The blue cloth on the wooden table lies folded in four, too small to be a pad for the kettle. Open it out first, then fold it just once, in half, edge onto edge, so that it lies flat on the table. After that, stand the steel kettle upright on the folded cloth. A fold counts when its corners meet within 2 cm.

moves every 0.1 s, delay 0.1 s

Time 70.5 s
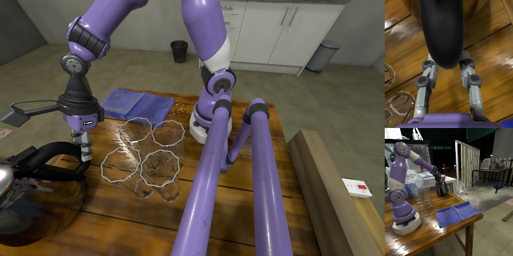C551 R428574295471587459419501558026

R475500517
R474500515
R473499513
R472499511
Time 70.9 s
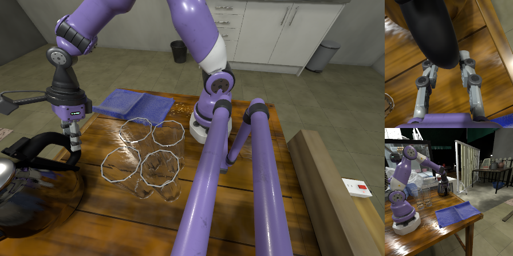C551 R417574302472587459419501558026

R471499510
R470499508
R470499505500502502507
R472499504500502502504
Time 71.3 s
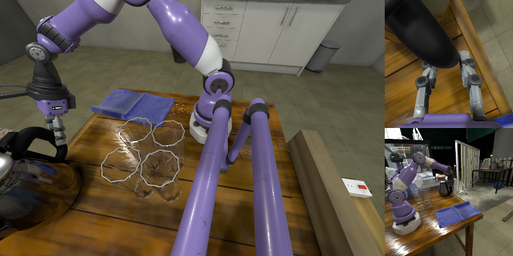C551 R405574306472587459419501558027

R475499503500501502517
R484499501
hold
hold
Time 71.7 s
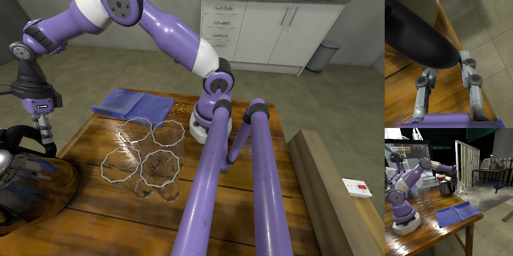C551 R396574307472587459419501558027

R500500500500501501500
R500500500
R500498500
R502493503
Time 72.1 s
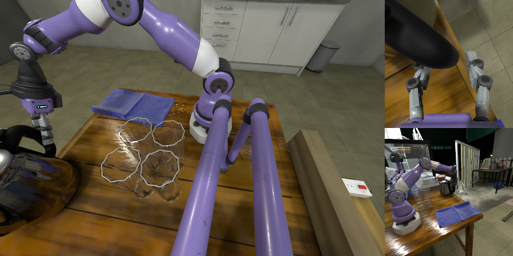C551 R396574307471587460419500559044

R505487506
R507482508
R507479510
R506481509
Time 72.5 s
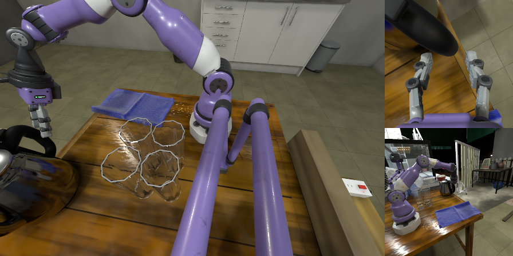C551 R399567310470587460420500559044

R505485507
R503492504
hold
hold
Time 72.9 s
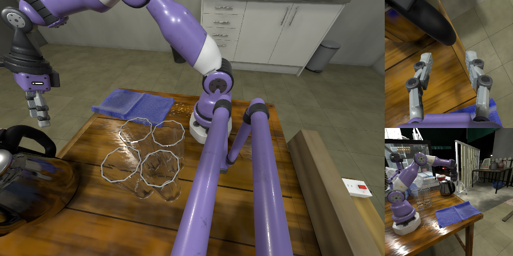C551 R400562313470587460420500559044

R508495509500500500480
R518491519500501499460
R529497526503504496460
R537505530506506492460
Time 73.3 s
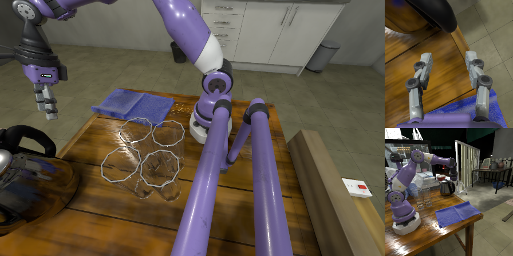C551 R406559318471587461420500561044

R540510532508508490500
R541513533508508489467
R541515533508508489500
R541516532508508490500
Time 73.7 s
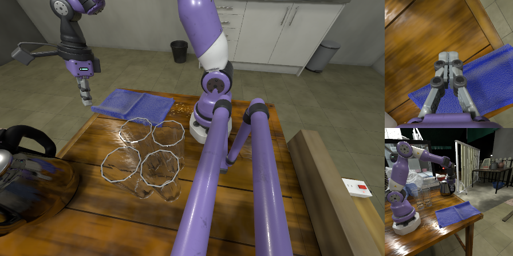C551 R423564332479594473428504570000

R541516531507507491500
R541517531507507492500
R540519531507507493500
R539519531507506493500
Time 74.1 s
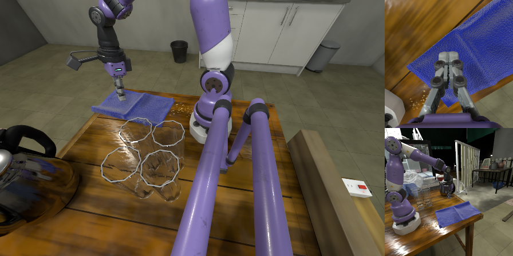C551 R441571346488598485437504578000

R540520531507506493500
R539520530507506494500
R537520528507506494500
R534519526507506494500
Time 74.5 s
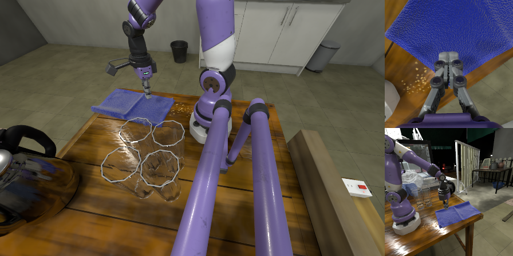C551 R458580359495600495445502584000

R529518520
R522516514502501498500
R517514511
R514513509
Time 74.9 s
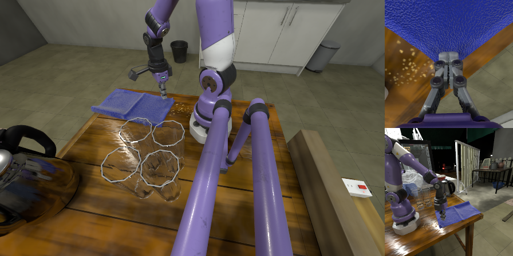C551 R470588367500600499449500586000

R512511507
R510508505
R507506504
R505505503
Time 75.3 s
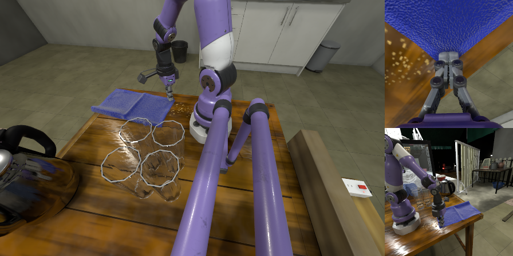C551 R475592370500600500449500586000

R503503502
hold
hold
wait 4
R501499500
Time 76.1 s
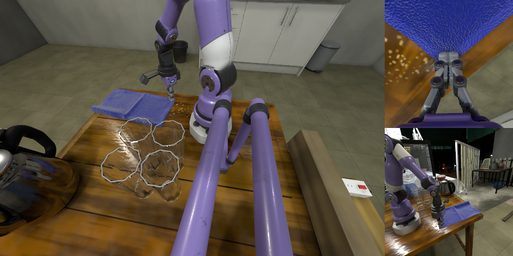C551 R476593371500600500449500586000

R501491500
R500481501500500500530
R500475501
R501475501
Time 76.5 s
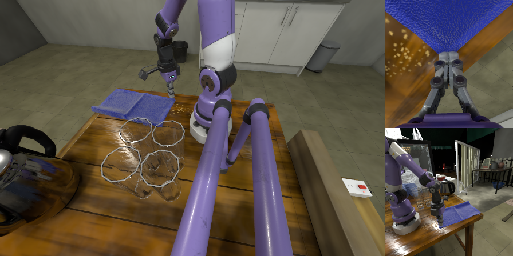C551 R476587371500600500449500586000

R501485501
hold
R500500500
hold
hold
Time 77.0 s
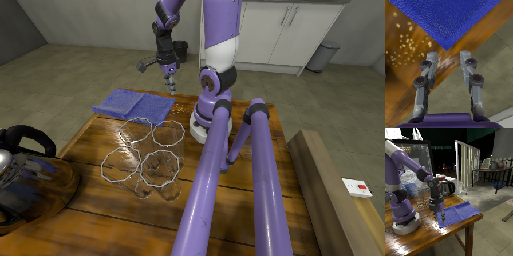C551 R476582371500600500449500586030

hold
R492497492499500503500
R482493483499500506500
R473490474498501509500
R467488467497501511500
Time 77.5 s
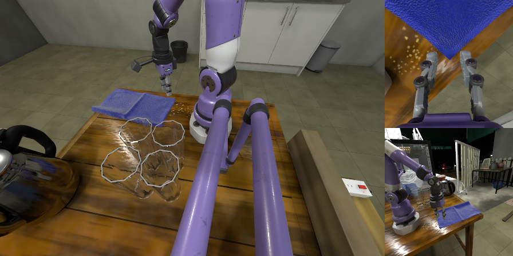C551 R471580366494600499449498586030

R465486464497500512500
R464486463496500513500
R464486461496501513500
R465486460496501514509
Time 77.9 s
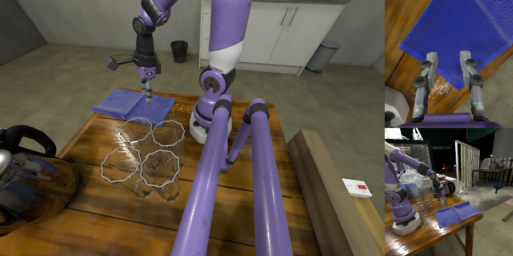C551 R455574350476597495451492587030

R467485460496501516500
R468485459495500518500
R469485458494500519500
R470485458494501520500
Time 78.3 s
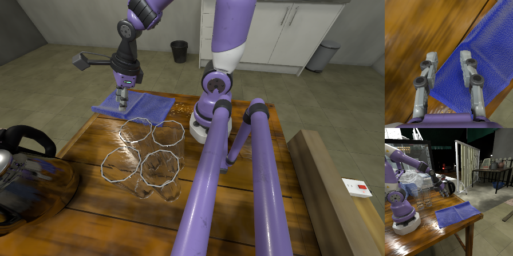C551 R441568332454588490455486588035

R470484457494501523500
R470485459493501526500
R472487466492500528500
R473490475492500530500
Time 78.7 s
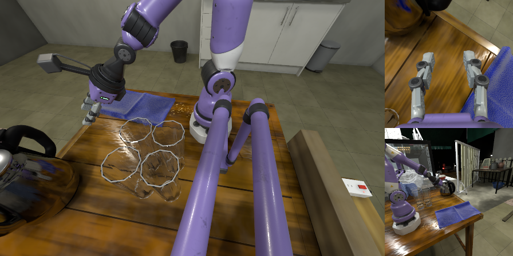C551 R427561315426565484463479590039

R473496484492500527500
R472501491494500522500
R472505494496500514500
R475507495498500506500
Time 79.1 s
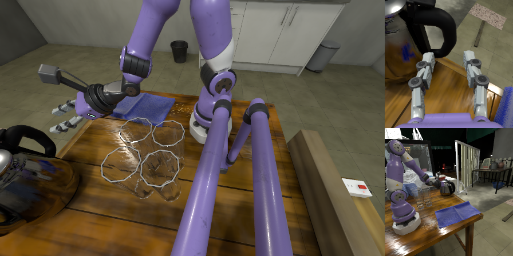C551 R415560308408533480471476593039

R485505497
hold
hold
hold
R489504499
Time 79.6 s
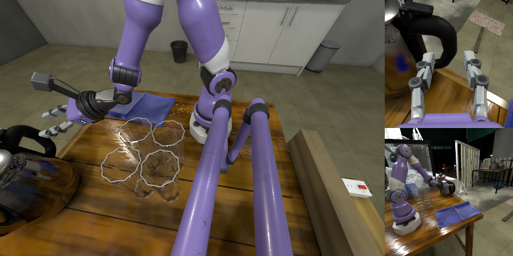C551 R410562307407530480472476593039

R478507496
R476508495
R477507495
R478507496
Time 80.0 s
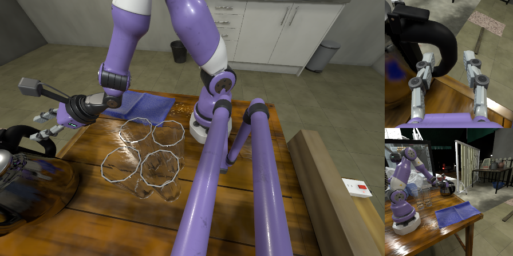C551 R402564306407530480472476593039

R482506496
R490503498
R497501499
hold
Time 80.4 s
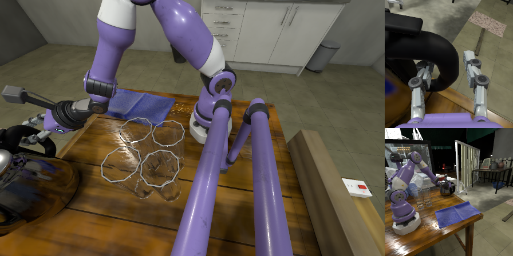C551 R395567304407530480472476593039

R500500500500500500461
hold
hold
hold
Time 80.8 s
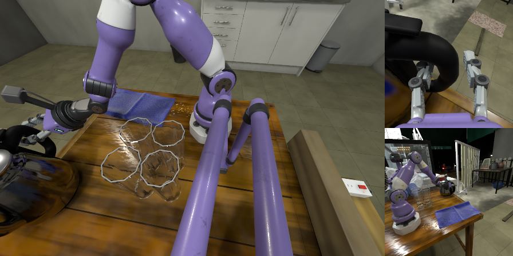C551 R394567304407530480472476593039

hold
hold
R500498500
R501493500497496501500
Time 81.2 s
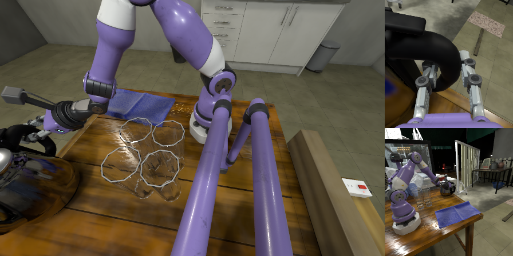C551 R394567304407530480472475593026

R502485501495493501500
R503478505494495501500
R504475510
R504477513
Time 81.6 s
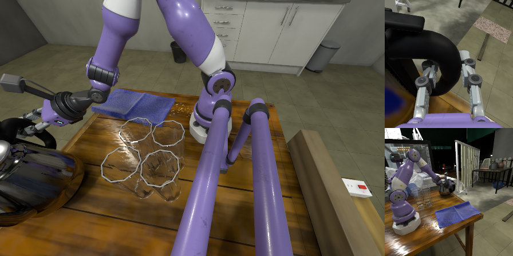C551 R396561306408528473466476591027

R503481512
R501489506
hold
R500498500
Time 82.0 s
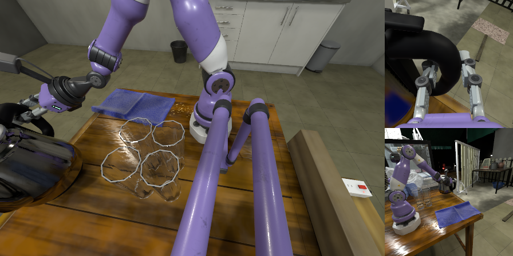C551 R397555310408528473466476591027

hold
R501498502
R503497514497500500500
R506496528498500500500
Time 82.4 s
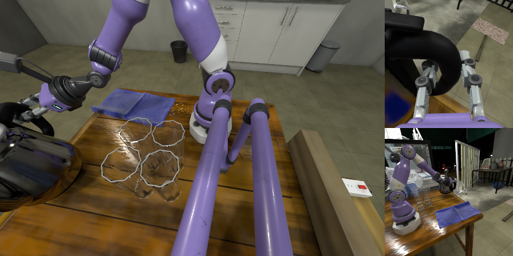C551 R397555311408528473466476591027

R507497539499499499500
R508498545498499499500
R509498548
R509498548497500500500
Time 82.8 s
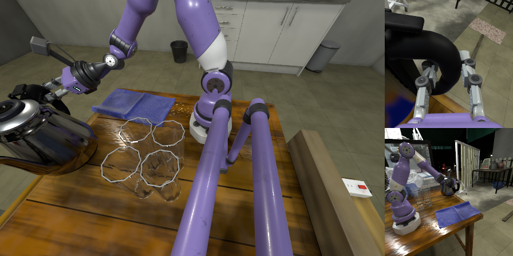C551 R400554329408528472464474590027

R509499548497499499500
R509499548
R510499548497500499500
R510500548
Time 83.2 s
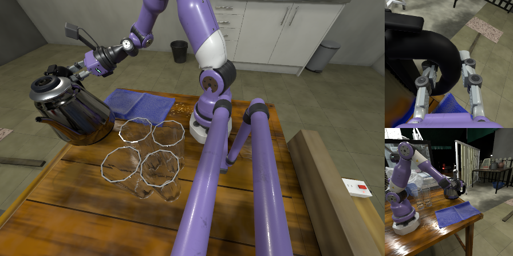C551 R405554350409528470463474589027

R509500548497500499500
R509500548497499499500
R509499548
R509500547497500499500
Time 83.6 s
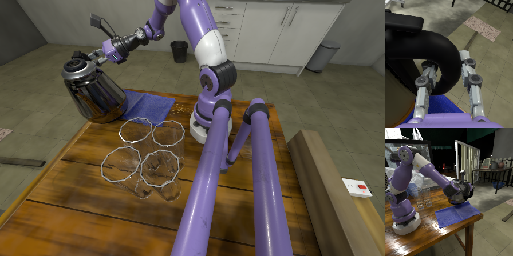C551 R409554372409527468461474588027

R509503544
R508507539497500499500
R505514525
R502519511
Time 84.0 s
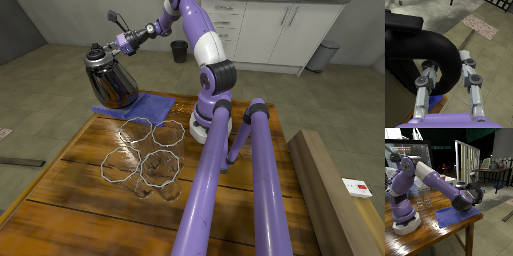C551 R412556390410527467460474588027

R501517503497501498500
R501512501
R500509500
R500508499497500499500
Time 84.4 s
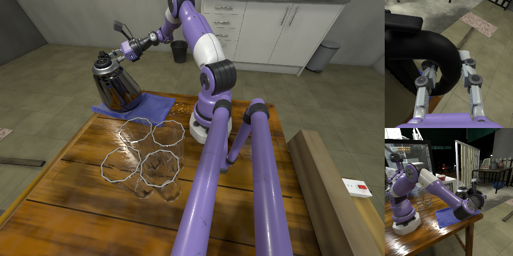C551 R413563391409527467461474588027

hold
R500502500
R500500500499500499500
hold
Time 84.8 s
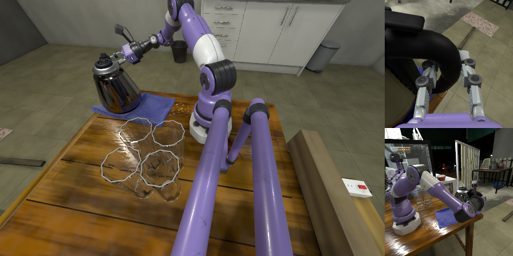C551 R413566391410527467460475588026

R500500499499500499513
hold
hold
hold
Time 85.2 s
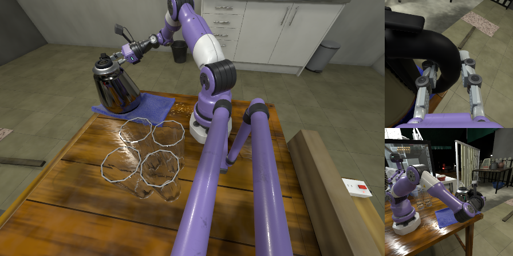C551 R413566391410527467460475588030

hold
hold
R502500501
R510498504501502498500
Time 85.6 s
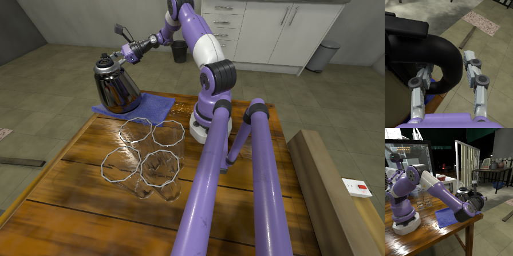C551 R413566391410528467460476588039

R519495508502505496500
R523493510503506495500
R524491510504506493500
R520490508505506490500
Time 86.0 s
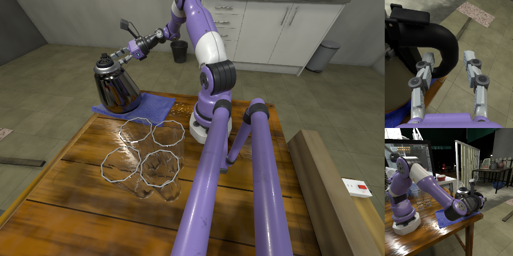C551 R421563395410534475465475590039

R515489506506507488500
R514488506507507487500
R513488506507507486500
R512487506506507486500
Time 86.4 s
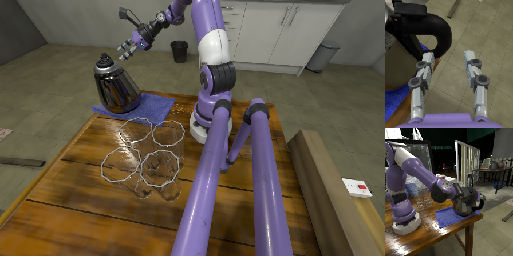C551 R428558398416552488470472591039

R511488505506506488500
R507493503504504493500
hold
R500500500
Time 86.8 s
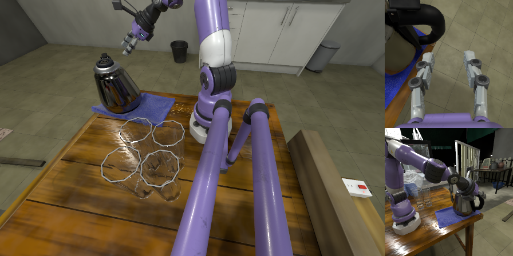C551 R432554399423564499473470591039

hold
hold
hold
hold
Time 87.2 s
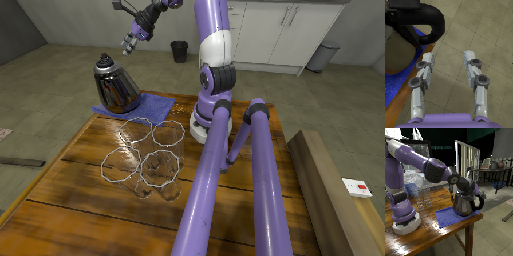C551 R432554399423564498473470591039

hold
hold
hold
hold
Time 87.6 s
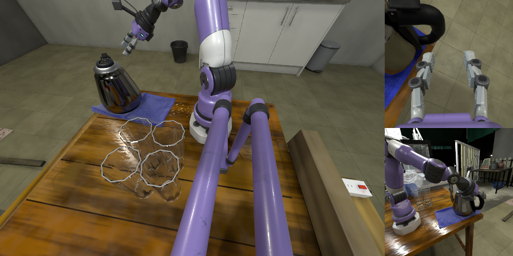C551 R432554399423564498473470591039

hold
hold
hold
hold
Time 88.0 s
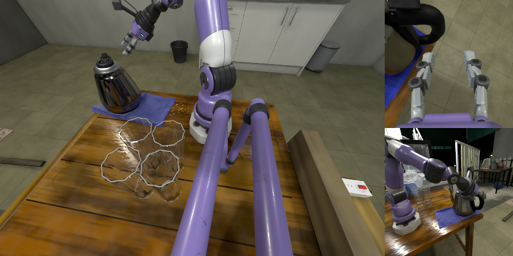C551 R432554399423564498473470591039

done
